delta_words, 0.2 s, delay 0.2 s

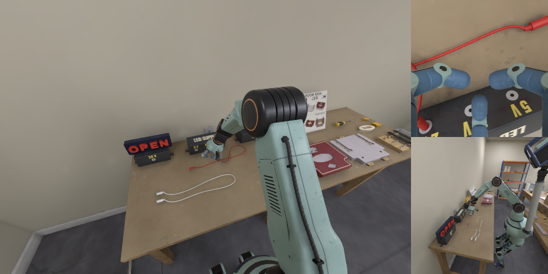R 21 640 536, -30 94 13, -86 -33 39, 24, tips 0 -20 133, 17 10 133, -18 10 133. Base. Camera 709, 0 67 74, 100 0 0

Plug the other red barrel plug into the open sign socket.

R left 32 near 14 ccw 17 open 1t500499500i500500501m500500500 B500500500
